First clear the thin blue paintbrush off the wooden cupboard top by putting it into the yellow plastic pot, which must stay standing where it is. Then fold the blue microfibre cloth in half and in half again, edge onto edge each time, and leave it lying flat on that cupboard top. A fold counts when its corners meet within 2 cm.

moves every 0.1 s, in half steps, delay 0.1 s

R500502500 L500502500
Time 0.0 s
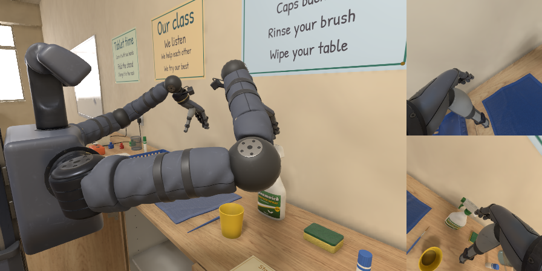C512 R538542434500600500579500561096t515488623i521606624m504606625r487607622l472604602e519536349 L491548516500600500421500439096t515512623i521394624m504394625r487393622l472396602e403538526

R500498500 L500498500
R500490500e501484503 L500490500e501484498
R498480499e499472502 L498480499e501472498
R498470499e499464502 L498470499e501464498
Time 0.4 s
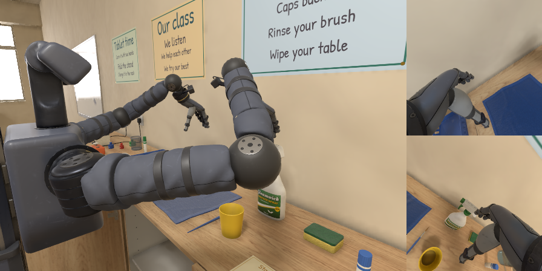C512 R538540434500600500579500561096t515488623i521606624m504606625r487607622l472604602e519533349 L491545516500600500421500439096t515512623i521394624m504394625r487393622l472396602e403535526

R498460499e500458504 L498462499e504458498
R500452500e500450507 L500452500e504448498
R500456500e500450504 L500456500e502448497
R500462500e500454504 L500460500e502454497
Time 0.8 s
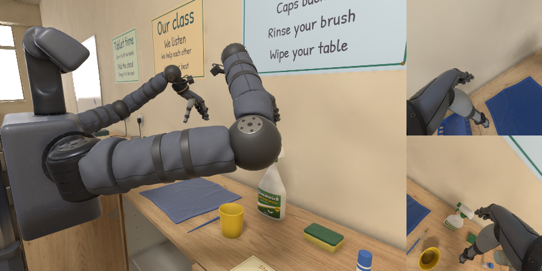C512 R538531434500600500579500561096t515488623i521606624m504606625r487607622l472604602e519527350 L491536517500600500421500439096t515512623i521394624m504394625r487393622l472396602e404529526

R500466500e501460503 L500466500e503458499
R500464500e501456503 L500464500e501456498
R500462500e499454502 L498462499e501454498
R498464499e501458503 L498464499e501456498
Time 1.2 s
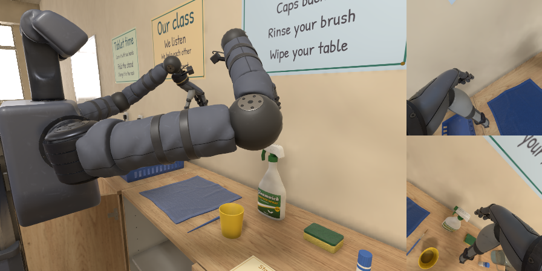C512 R538521434500600500579500561096t515488623i521606624m504606625r487607622l472604602e519515350 L491527516500600500421500439096t515512623i521394624m504394625r487393622l472396602e404517526

R498464499e501456503 L500462500e501456498
R500462500e501452503 L500460500e501454498
R500456500e500450504 L500458500e501450498
R500458500e500452504 L500460500e501450498
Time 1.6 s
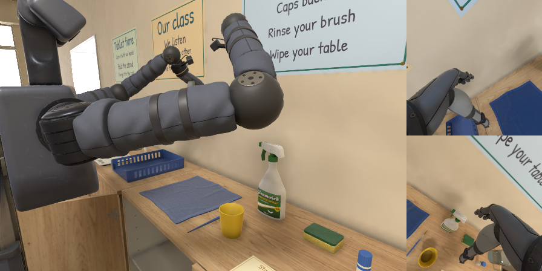C512 R538513434500600500579500561096t515488623i521606624m504606625r487607622l472604602e519509350 L491518516500600500421500439096t515512623i521394624m504394625r487393622l472396602e404511526

R500460500e499454502 L498462499e501454498
R500464500e499456502 L498464499e501456498
R500466500e501458503 L500464500e501458498
R500464500e501456503 L500462500e503456499
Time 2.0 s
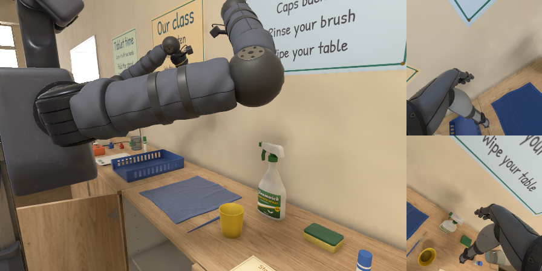C512 R538503434500600500579500561096t515488623i521606624m504606625r487607622l472604602e519497350 L491508516500600500421500439096t515512623i521394624m504394625r487393622l472396602e404499526

R498458499e501452503 L500458500e501452498
R498460499e499452502 L500460500e501450498
R498468499e500456500 L498468499e500456500
R500478500e500464500 L498478499e499466502
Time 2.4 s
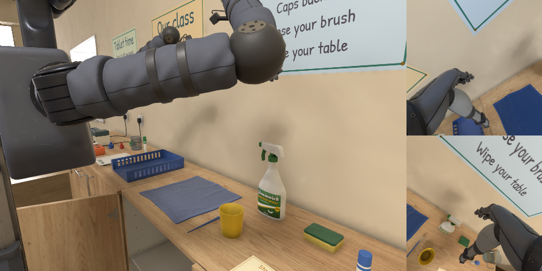C512 R538495434500600500579500561096t515488623i521606624m504606625r487607622l472604602e519490350 L491500516500600500421500439096t515512623i521394624m504394625r487393622l472396602e404492526

R500490500 L500490500
R500500500
hold
hold
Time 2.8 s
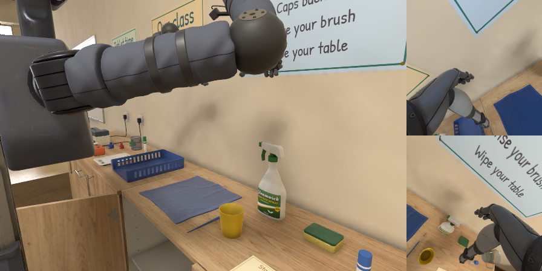C512 R538493434500600500579500561096t515488623i521606624m504606625r487607622l472604602e519486349 L491498516500600500421500439096t515512623i521394624m504394625r487393622l472396602e403488526

hold
hold
Lm500501500
Li498500500m500515500r500508501l500501501
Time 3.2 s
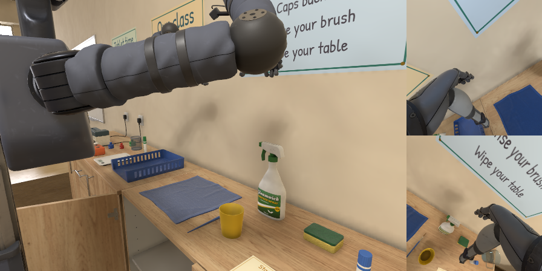C512 R538492434500600500579500561096t515488623i521606624m504606625r487607622l472604602e519486349 L490498516500600500421500439096t515512623i521394624m504394625r487393622l472396602e403488526

Li496500500m500547485r500538496l502520507
Li495500500m501554465r502562471l505552498
Lm502540454r502552450l507562471
Li498500500m502516466r503524452l505539452
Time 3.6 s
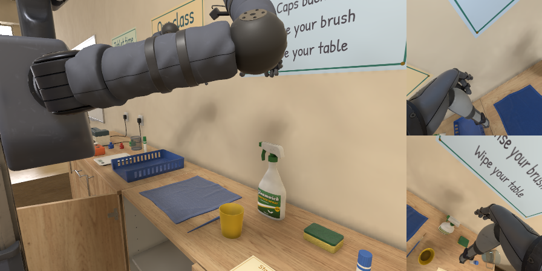C512 R538492434500600500579500561096t515488623i521606624m504606625r487607622l472604602e519486349 L491498516500600500421500439073t515512623i516396624m505452591r489456593l477450599e403488526

Lr501504474l502512463
Lm501501494l500499484
Lr500500498l501500498
L502510494500504500500t500492501i500508501r500500499l500500498
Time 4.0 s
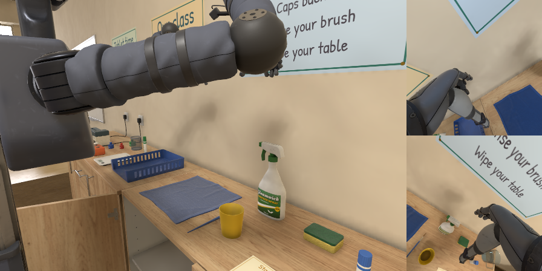C512 R538492434500600500579500561096t515488623i521606624m504606625r487607622l472604602e519486349 L491498516500600500421500439072t515512623i515395624m506456575r490460567l479461562e403488526

L503526483500512500500t500488501i500511501
L507544474500520500500t500487501i500512501
L511558464500528500500t500490497i500514491
L512566458500532500500t500489491i500514486
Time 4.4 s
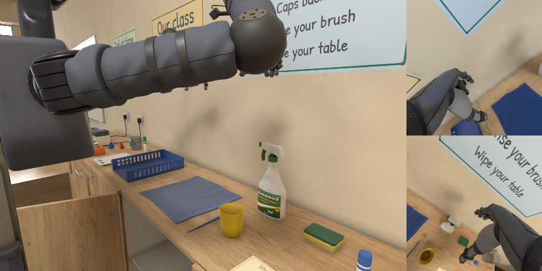C512 R538492434500600500579500561096t515488623i521606624m504606625r487607622l472604602e519486349 L492505512500600500414500448052t515499624i515408625m507456574r490460566l478461560e403492527

L513572456500534500500t501487483i501511484
L513574454500536500500i501509491
L514574452498538499500t500489491i501510496e497534501
L515574450498538499500t500490497i501509499
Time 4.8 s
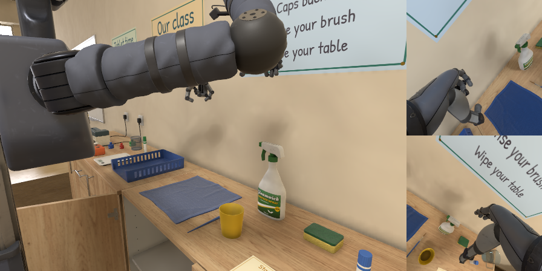C512 R538492434500600500579500561096t515488623i521606624m504606625r487607622l472604602e519486349 L495520502500600501404500473029t517484608i516425608m507456574r490460566l478461560e403501527

L514576452500536500500t501490499
R500502500 L514576452500536500500t501492500i501505500
L516574453500536500500t500497498i501508497m500500499r500500499l501499498
L514574452498536499500t499505500i500502500m499500500r499500500l501500500
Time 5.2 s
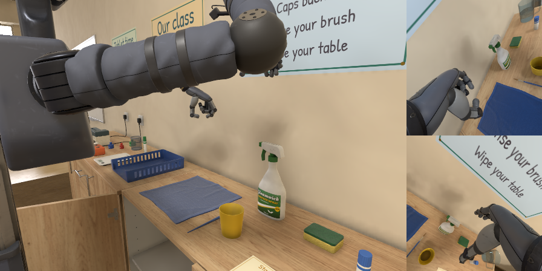C512 R538492434500600500579500561096t515488623i521606624m504606625r487607622l472604602e519486349 L498537491500600500400500501013t517473607i518434608m507456574r490460566l478461560e404510526

L514576452498536499500t501500500r500500501
L514576452500536500500t500498500i500502500m500500501r500500501
L514574452500538500500t502484494i503514493m500500498r500499498l500499498
L516574453500538500500t500498500i500499500m500500501r500500499l500499500
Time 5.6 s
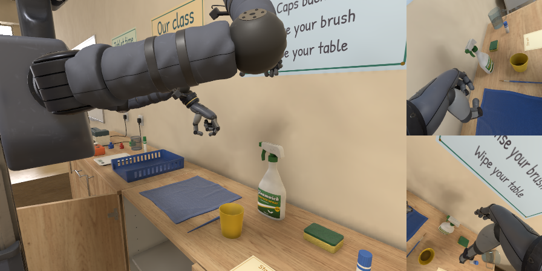C512 R538492434500600500579500561096t515488623i521606624m504606625r487607622l472604602e519486349 L502555479500600500405500533006t517469605i519441605m506456573r490460566l479461560e408521521

L516574453498536499500m500500501e523526479
L513572454498536499500r500500501l500500501
L512568458500536500500
L512562463501536498500
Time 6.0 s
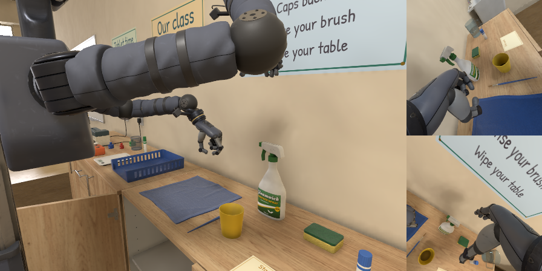C512 R538492434500600500579500561096t515488623i521606624m504606625r487607622l472604602e519486349 L505570469499600500418500558010t517471606i518435607m506456574r490460566l478461560e414528515

L510554469501536498500
L509554470500534500500
L511558471500530500500
L514568466500520500500
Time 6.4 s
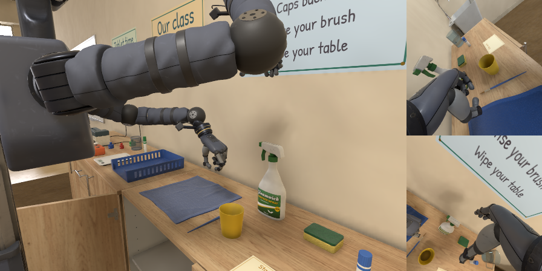C512 R538492434500600500579500561096t515488623i521606624m504606625r487607622l472604602e519486349 L507583462500600500436500576010t517471606i518435607m506456574r490460566l478461560e419534508

L517582461
L519590462
L520586465
L518576471e520520458
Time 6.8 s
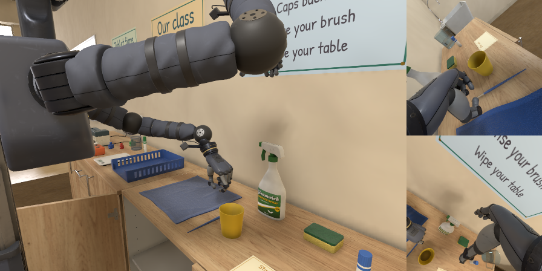C512 R538492434500600500579500561096t515488623i521606624m504606625r487607622l472604602e519486349 L511599455499600500438500579010t517471606i518435607m506456574r490460566l478461560e423540500

L514566478e518514464
L512554484
L510544488
L505528492
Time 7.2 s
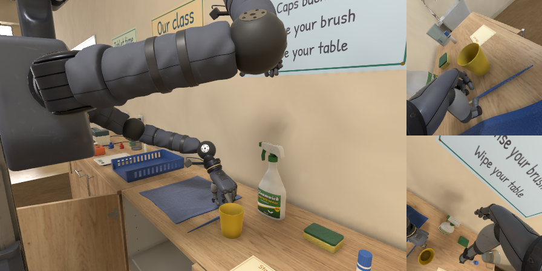C512 R538492434500600500579500561096t515488623i521606624m504606625r487607622l472604602e519486349 L514612450499600500438500579010t517471606i518435607m506456574r490460566l478461560e427545490

L502512497
hold
hold
L500502500500502500500
L502508501
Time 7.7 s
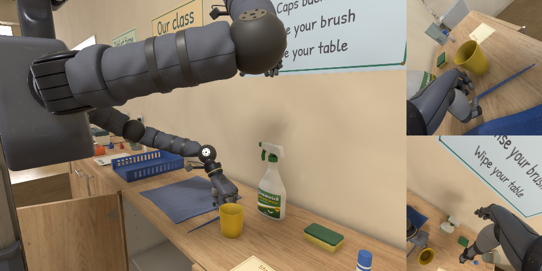C512 R538492434500600500579500561096t515488623i521606624m504606625r487607622l472604602e519486349 L514614449500600500438500579010t517471606i518435607m506456574r490460566l478461560e428546487

L502512501498502499500
L501512503
L501512503500502500500e505492503
L502514501e506490502
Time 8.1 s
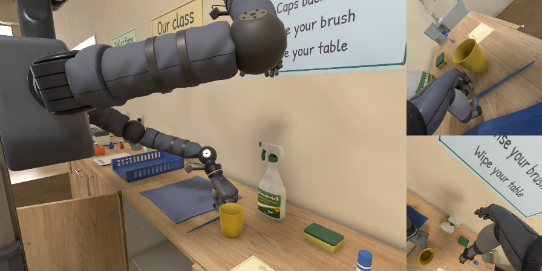C512 R538492434500600500579500561096t515488623i521606624m504606625r487607622l472604602e519486349 L514616450500600499439501579010t517471606i518435607m506456574r490460566l478461560e428547486

L502514501e503492502
L502512501e502496501
L501512503e502498501
L500514500e501500498
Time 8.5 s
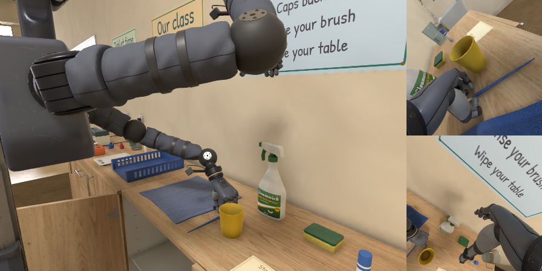C512 R538492434500600500579500561096t515488623i521606624m504606625r487607622l472604602e519486349 L515619450500600500440500580010t517471606i518435607m506456574r490460566l478461560e429546485

L500514500e499500497
L500514500e499500497
L501514498
L501516498
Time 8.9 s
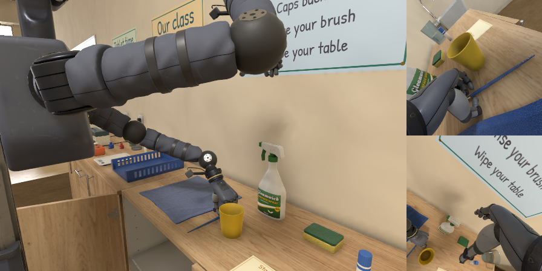C512 R538492434500600500579500561096t515488623i521606624m504606625r487607622l472604602e519486349 L514621450500600500440500580010t517471606i518435607m506456574r490460566l478461560e430547484

L500502500
Li499499502
hold
hold
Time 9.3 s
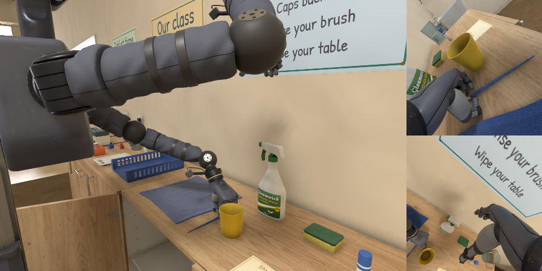C512 R538493434500600500579500561096t515488623i521606624m504606625r487607622l472604602e519486349 L515621450500600500440500580010t517471606i518436607m506456574r490460566l478461560e430547484

hold
hold
Lt500495500i500505500
hold
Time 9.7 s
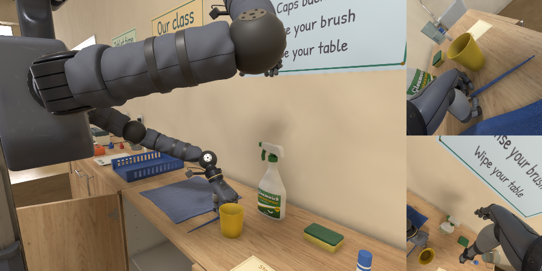C512 R538492434500600500579500561096t515488623i521606624m504606625r487607622l472604602e519486349 L514620450500600500440500580010t517471606i517435608m506456574r490460566l478461560e430547484

Li500505500
Li500505500
Lt500499500i500505500
Lt500498500i500505500
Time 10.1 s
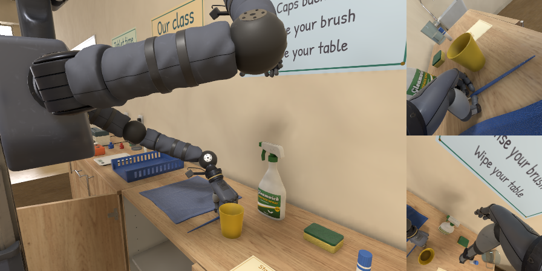C512 R538492434500600500579500561096t515488623i521606624m504606625r487607622l472604602e519486349 L515620450500600500440500580002t517466606i518441608m506456574r490460566l478461560e430547484

Lt500497500i500505500
Lt500497500i500505500
Lt500500499i500501499
Lt501498498i501502498m500500497r500500497l500500498
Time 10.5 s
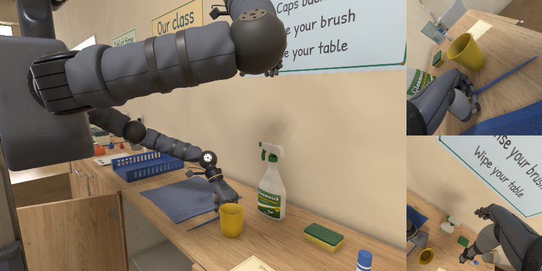C512 R538492434500600500579500561096t515488623i521606624m504606625r487607622l472604602e519486349 L515620450500600500440500580000t517465607i519445608m506456574r490460566l478461560e430547484

Ll501500497
Lt501496498i501504499m500500497r500500497
Lm500500497r500500497l501499497
Lm500500497r500500497
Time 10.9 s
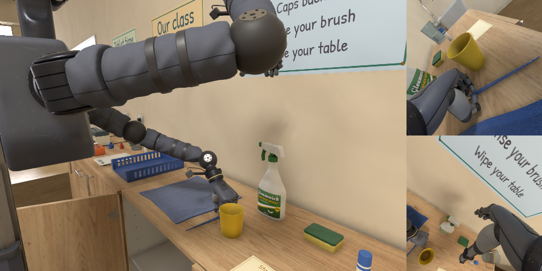C512 R538492434500600500579500561096t515488623i521606624m504606625r487607622l472604602e519486349 L514621450500600500440500580000t518464606i519446607m506456571r490460563l479461557e430547484

Lm500500497r500500497l500500498
L499496502m500500497r500499497l500500498
L498484503m500500497l500500498e496486526
L498464506e493476538
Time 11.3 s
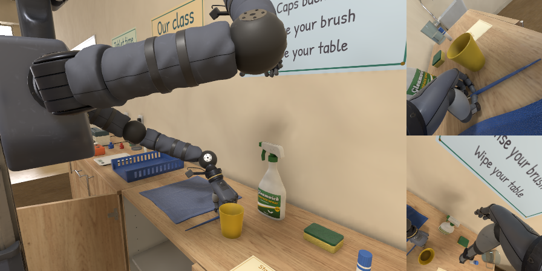C512 R538492434500600500579500561096t515488623i521606624m504606625r487607622l472604602e519486349 L514620450500600500440500580000t518464606i519446608m506456567r490459559l479460554e429546486

L496446510t500496499m500499498r500499499l500499499e493470545
L493428507
L495412508
L501408503499500497500
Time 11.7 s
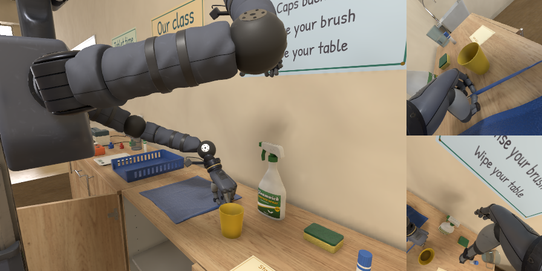C512 R538492434500600500579500561096t515488623i521606624m504606625r487607622l472604602e519486349 L513608452500600500440500580000t517464606i519446608m506455565r490458558l478459553e428541493

L507412493502502494500
L510430488506506487500e504460524
L510452485509510478500e498470522
L509468482514512471500
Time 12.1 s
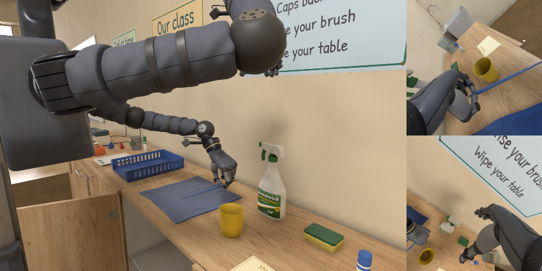C512 R538492434500600500579500561096t515488623i521606624m504606625r487607622l472604602e519486349 L515589451506600502441502581000t517464606i519446608m506455564r490458558l478459553e427533501

L512470481513514468500
L516470479513514468500
L518470476513512468500
L519470474513512468500
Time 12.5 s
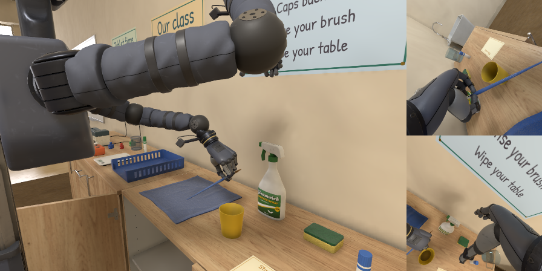C512 R538492434500600500579500561096t515488623i521606624m504606625r487607622l472604602e519486349 L518582447530595510451506587000t517464606i519446608m506455564r490458558l478459553e426531503

L520470472513514468500
L520470472513514468500
L521470475513512468500
L521470475513512468500
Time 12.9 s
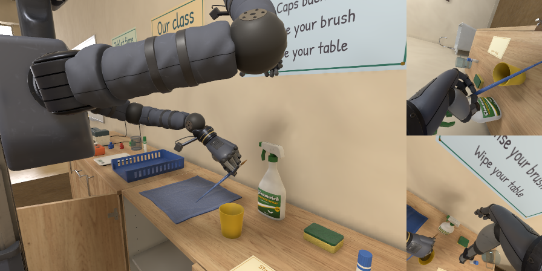C512 R538492434500600500579500561096t515488623i521606624m504606625r487607622l472604602e519486349 L523574441553583515462508592000t517464606i519446608m506455564r490458558l478459553e427530503

L520470472513512468500
L520472472513512468500
L522472473513514468500
L521472475512512470500
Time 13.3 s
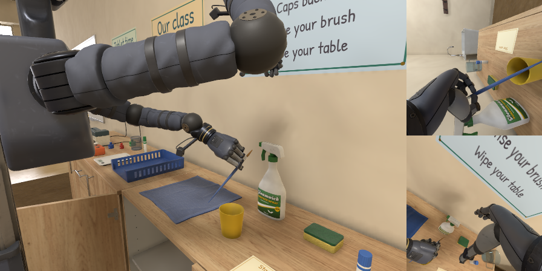C512 R538492434500600500579500561096t515488623i521606624m504606625r487607622l472604602e519486349 L529566435573566517472506596000t517464606i519446608m506455564r490458558l478459553e427532501

L518476478511510471500
L517478480512510474500
L515482484509510478500
L513486487506508483500
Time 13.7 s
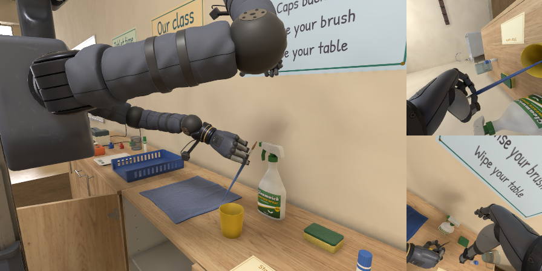C512 R538492434500600500579500561096t515488623i521606624m504606625r487607622l472604602e519486349 L534559430587548515482503598000t517464606i519446608m506455564r490458558l478459553e429534498

L509490489506504487500t501496499i500504498
L506494494504502490500
hold
L500502500
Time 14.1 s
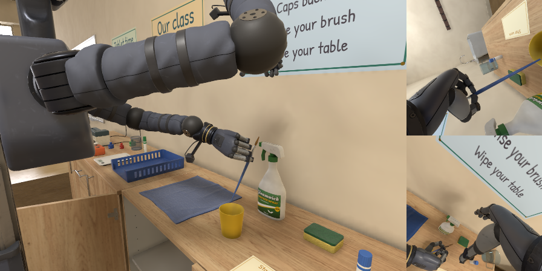C512 R538492434500600500579500561096t515488623i521606624m504606625r487607622l472604602e519486349 L536556428592537513486500599000t517464607i519446608m506455564r490458558l478459553e429535497

hold
hold
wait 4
L498522499501500503500
L498542499500500504500
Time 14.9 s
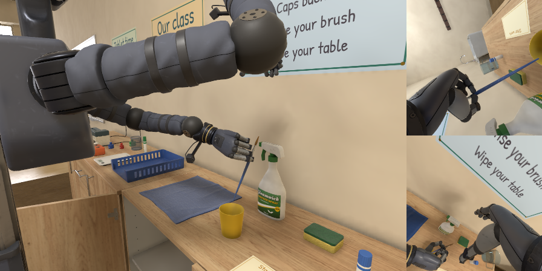C512 R538492434500600500579500561096t515488623i521606624m504606625r487607622l472604602e519486349 L536558428592538513486500599000t517464607i519446608m506455564r490458558l478459553e429536496

L500556500498502506500
L500564500500502507500
L500566500500500507500
L498566499497500508500
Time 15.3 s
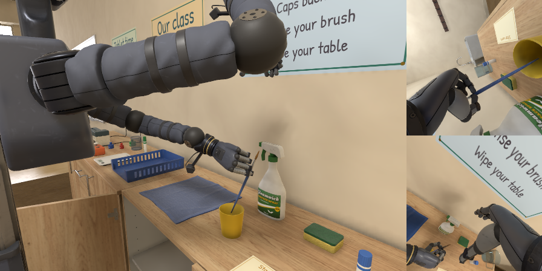C512 R538492434500600500579500561096t515488623i521606624m504606625r487607622l472604602e519486349 L536571428590542512487500599000t517464607i519446608m506455564r490458558l478459553e429539494

L498558499498500506500
L498548499500500504500
L499538502500500504500
L499530502500500504500
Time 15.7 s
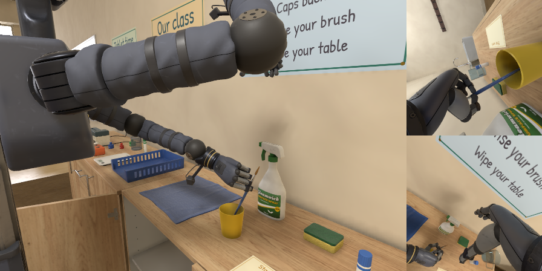C512 R538492434500600500579500561096t515488623i521606624m504606625r487607622l472604602e519486349 L536581427588546512487500599000t518464607i519446608m506455564r490458558l478459553e429541492

L500518500
hold
L498502499
hold
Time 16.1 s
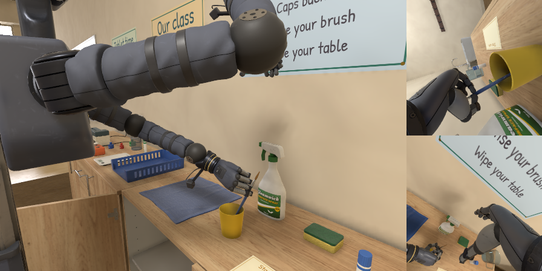C512 R538492434500600500579500561096t515488623i521606624m504606625r487607622l472604602e519486349 L536584428588547512487500599000t518464607i519446608m506455564r490458558l478459553e429541491

hold
Lt501500502i499499504
Lt500513513i497482515m500500502r500500501
Lt499532518i495461517r500501504l501500501
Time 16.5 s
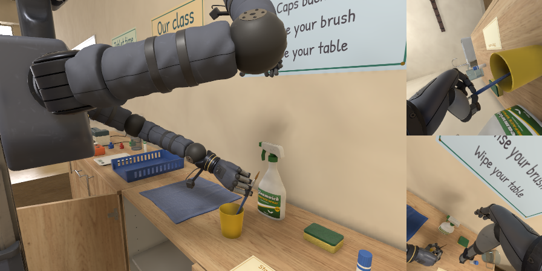C512 R538492434500600500579500561096t515488623i521606624m504606625r487607622l472604602e519486349 L536584427588547512487500599000t518465609i518444612m506455564r490458558l478459553e429541491

Lt498539513i496458509m500501506l501502503
Lt499531504i500469499m500500506r500503504l500501503
Lt499517498m500500506r500502504l500501505
Lt499509498m500500504l500501504
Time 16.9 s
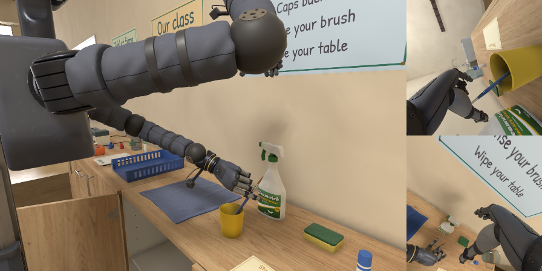C512 R538492434500600500579500561096t515488623i521606624m504606625r487607622l472604602e519486349 L536584427588547512487500599067t516508624i515396624m506456572r490461563l479460556e429541491

hold
Lr500499501
hold
Lr500499501
hold
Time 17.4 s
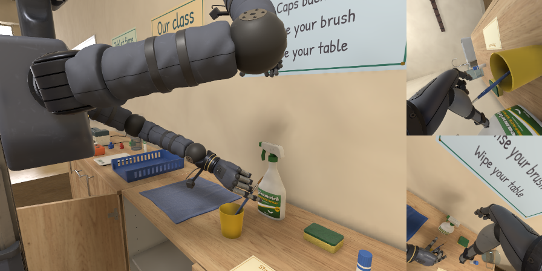C512 R538492434500600500579500561096t515488623i521606624m504606625r487607622l472604602e519486349 L536584428588547512487500599072t515512623i515395624m506456574r490460566l479461559e429541491

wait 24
L483486497t500498500i500503501
L465466495t500490502i500516502
L451450495t500487501i500518501
L443442497500498500500t500486501i500514501
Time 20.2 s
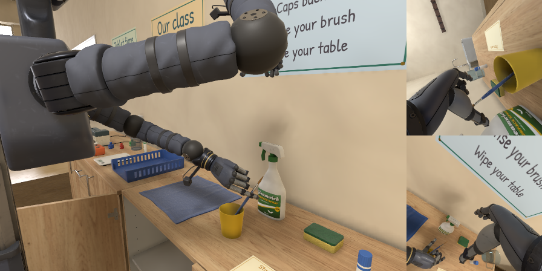C512 R539492434500600500579500561096t515488623i521606624m504606625r487607622l472604602e519486349 L532580427587547512487500599065t515509624i515401625m506456574r490460566l479461559e427542494

L448452512496494502500t500489500i500512500
L460468526490490505500t499489500i500512500
L479486525484484506500t500488500i500511500
L495500518479478508500t500489500i500505500
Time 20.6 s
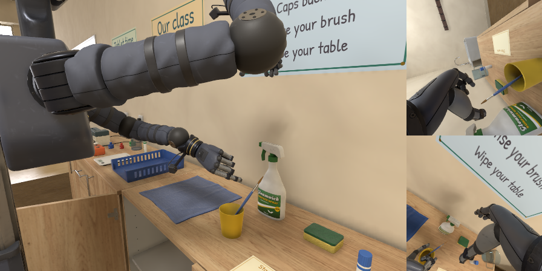C512 R538492434500600500579500561096t515488623i521606624m504606625r487607622l472604602e519486349 L521569429586549514482503598039t515493625i515421626m506456574r490460566l479461559e418545501

L501506517475474510500t500490500i500504500
L503508518475474510500t500500499i500505499
L504510524476474511500t501497499i501509499m500500497r500500497l500499498
L507514530477474509500t500500499i500501500m500501500r499500500l500500501
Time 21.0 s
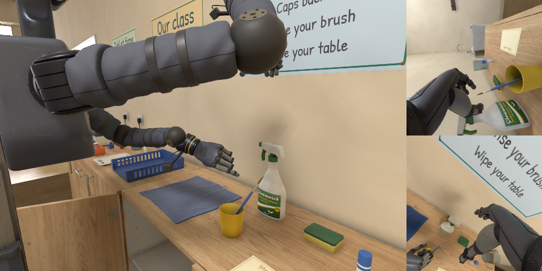C512 R538492434500600500579500561096t515488623i521606624m504606625r487607622l472604602e519486349 L520570434579558519464518592024t515481624i515428625m506456574r490460566l479461559e413554497

L507516533476474508500t500495500i500502500m500501500r499500500l501500500
L507518533475474510500t499498501i499496501m500500502r500500502l500500501
L507516533476474511500
L507516533477474509500i500497500
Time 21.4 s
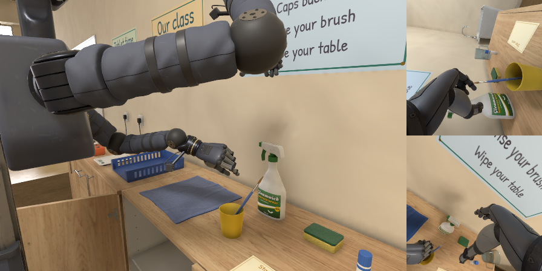C512 R538492434500600500579500561096t515488623i521606624m504606625r487607622l472604602e519486349 L521573441570568522445531578020t515479624i515430625m506457573r490460565l479461559e409560492

L507518533476474508500
L507516533476474508500
L507516533477476509500
L506516535476476511500
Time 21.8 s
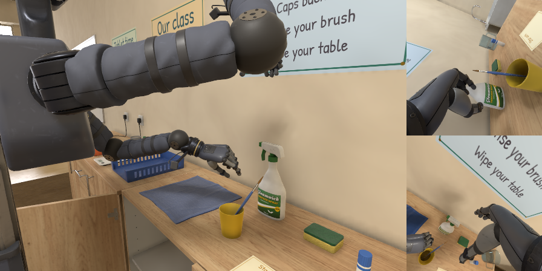C512 R538492434500600500579500561096t515488623i521606624m504606625r487607622l472604602e519486349 L523577449559578521427539556022t515479625i515428625m506456574r490460566l478461559e406566485

L506518535475474510500
L509516534476474508500
L508516536477474509500
L506516535476474511500
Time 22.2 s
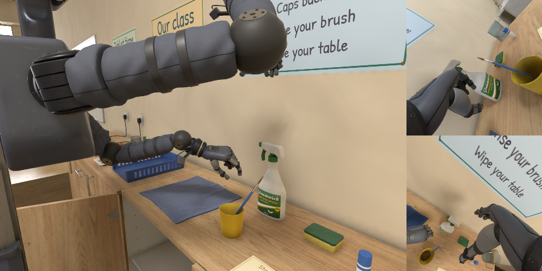C512 R538492434500600500579500561096t515488623i521606624m504606625r487607622l472604602e519486349 L524581457549586516415542533022t515479625i515428625m506456574r490460566l478461559e406568480

L506518535476474511500
L508518536477474509500
L509518534477474509500
L508518536475476510500e515492502
